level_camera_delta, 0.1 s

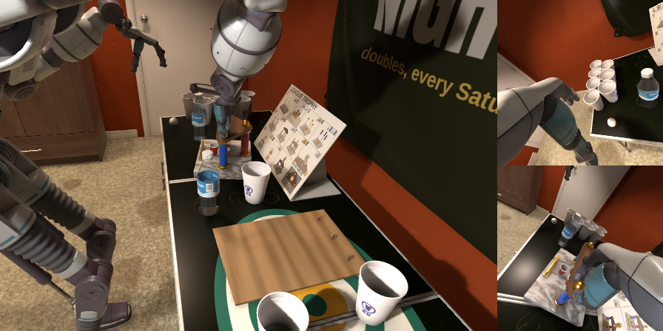R -64 448 959, 0 100 1, -1 -1 100, 16, tips 22 40 152, 34 77 154, 8 76 153. L -417 340 1364, 1 100 2, -69 3 -72, 119, tips 21 14 152, 30 -130 154, 6 -130 154. Base. Camera 624, 2 52 86, 100 -5 0

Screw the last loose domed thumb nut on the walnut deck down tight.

R501499502500500500485t502527490i498487496m500488496 L500500500 B500500500
